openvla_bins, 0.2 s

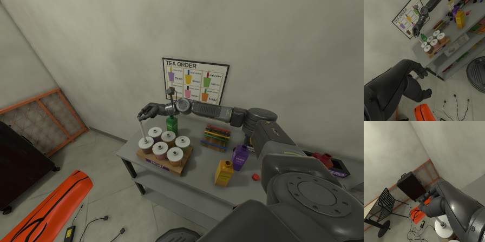R -200 -16 587, -79 60 -16, -54 -55 64, 0, tips 16 37 124, 16 58 125, 6 45 64, -10 42 57, -22 41 52. L -450 172 233, 0 76 65, -50 56 -66, 37, tips 15 -20 124, 24 -73 125, 7 -73 125, -10 -40 66, -22 -39 60. Base. Head -30 40. Camera 662, 0 -76 -65

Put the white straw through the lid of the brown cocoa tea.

128 138 135 129 128 128 0 128 128 128 128 128 128 128 128 128 128 128 128 128 128 128 128 128 128 128 128 128 99 128 128 128 128 128 128 128 128 128 128 128 128 128 128 128 128 128 128 128 128
